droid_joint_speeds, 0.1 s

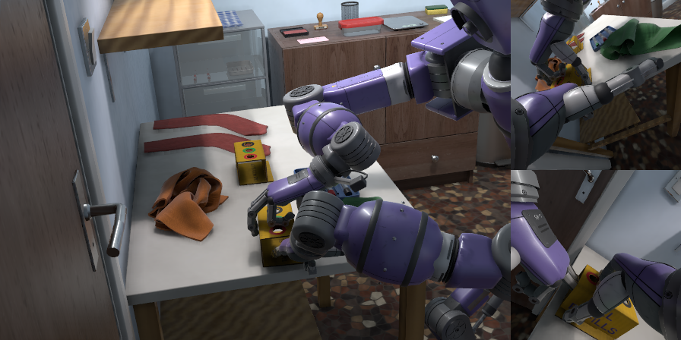R joints 110 35 -81 120 26 -106 95, 562 -108 820, 24 -10 -97, 89 -37 26, 54, tips 43 -5 122, 22 36 70, 4 91 126, -12 92 122. L joints 100 20 -57 75 88 -82 -54, 564 4 768, 2 2 -100, 16 99 2, 65, tips 123 -19 41, 21 -42 64, 5 -157 97, -17 -146 97. Torso joints 262. Base. Camera 984 797 1432, -35 -83 -43, -90 43 -8

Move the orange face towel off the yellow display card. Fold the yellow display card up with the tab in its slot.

[0.00, 0.00, 0.00, 0.00, 0.00, 0.00, 0.00, 0.46, 0.000, 0.000, 0.000, -0.013, -0.008, 0.006, 0.000, 0.000, 0.000, 0.000, 0.000, 0.000, 0.00, 0.00, 0.00, 0.00, 0.00, 0.00, 0.00, 0.48, 0.000, 0.000, 0.000, 0.000, 0.000, 0.000, 0.000, 0.000, 0.000, -0.010, -0.015, -0.014, 0.000, 0.000, 0.000, 0.00]
